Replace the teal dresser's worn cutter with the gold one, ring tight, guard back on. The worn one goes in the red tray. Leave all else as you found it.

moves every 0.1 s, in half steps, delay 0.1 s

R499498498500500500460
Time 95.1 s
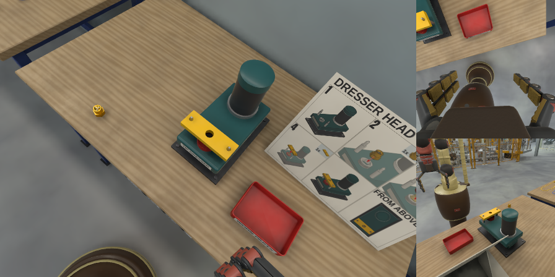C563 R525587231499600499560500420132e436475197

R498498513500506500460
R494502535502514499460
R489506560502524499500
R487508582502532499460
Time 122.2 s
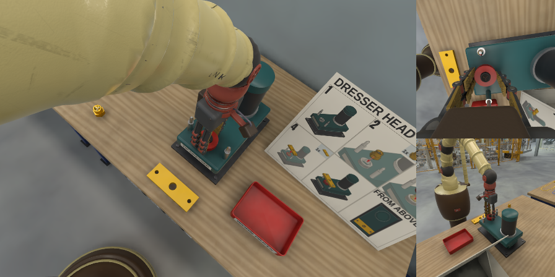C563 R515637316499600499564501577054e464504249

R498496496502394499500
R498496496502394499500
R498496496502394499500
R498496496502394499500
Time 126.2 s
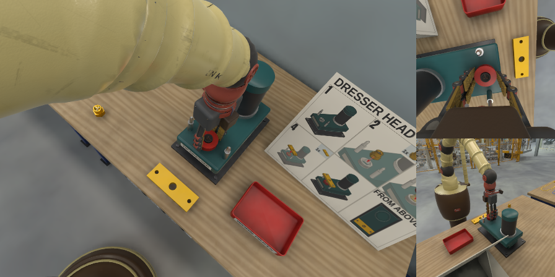C563 R515637316500600500425500434054e463504249

hold
R501496497500494500500
R501496497500484500500
R501496497500450500500
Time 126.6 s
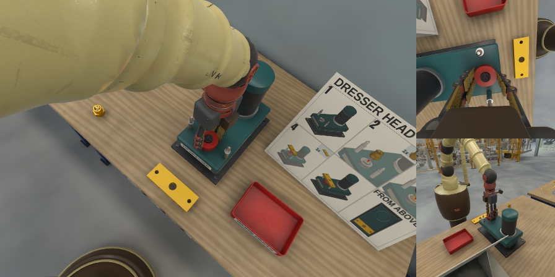C563 R515637316500600500427500432054e463504249

R501496497500416500500
R501496497500398500500
R499496498500394500500
R499496498500394500500
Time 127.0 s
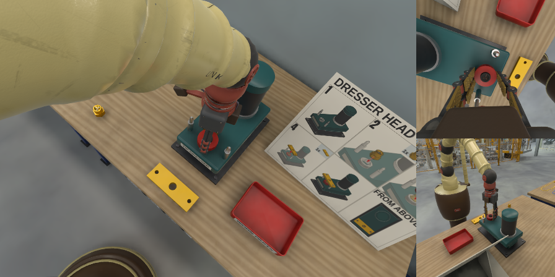C563 R515637316500600500478500403054e464504249

R499496498500394500500
R499496498499392498500
R499496498499392498500
R499496498499394498500
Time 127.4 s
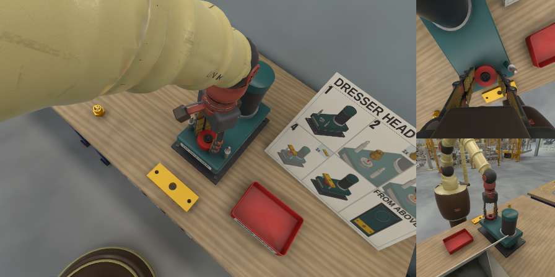C563 R515637316500600500552500415054e464504249

R499496498499394498500
R499496498499394498500
R499496498501392497500
R498496496501392497500
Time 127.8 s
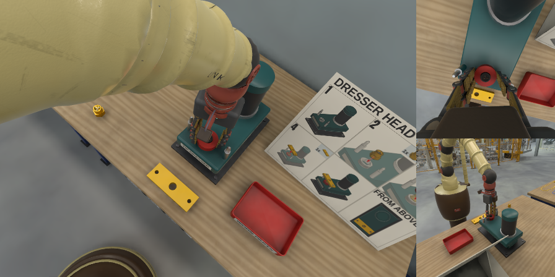C563 R515637316499600500597501474053e464504249

R498496496501394497500
R498496496501394497500
R498496496501392497500
R498496496501392497500
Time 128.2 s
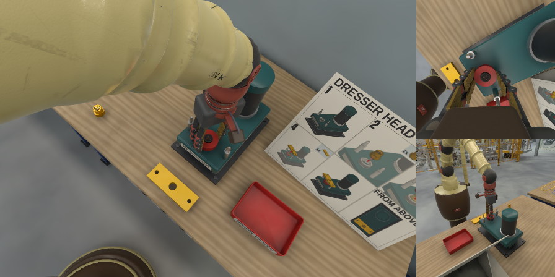C563 R515636316499600500587501549053e464504249

R498496496501394497500
R498496496501394497500
R498496496501394497500
R498496496502394499500
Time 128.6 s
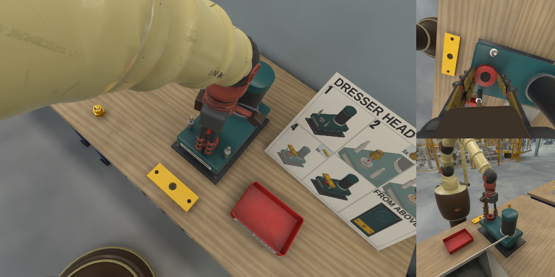C563 R515636316500600499519501598054e464504249

R498494496502394499500
R498494496502392499500
R498494496502400499500
R498492496502436499500
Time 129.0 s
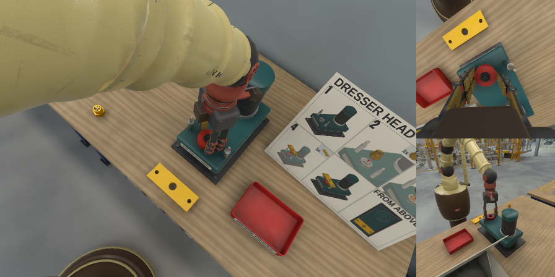C563 R515636316500600500446500584053e463503249

R500490496500476500500
hold
hold
R499496498500500500500
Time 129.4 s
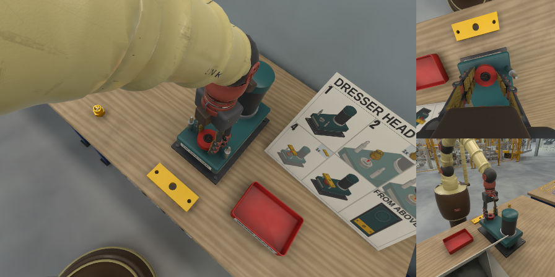C563 R515635316500600500438500578053e463503248

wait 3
R500480496
R500464496
R498446496
R495438496
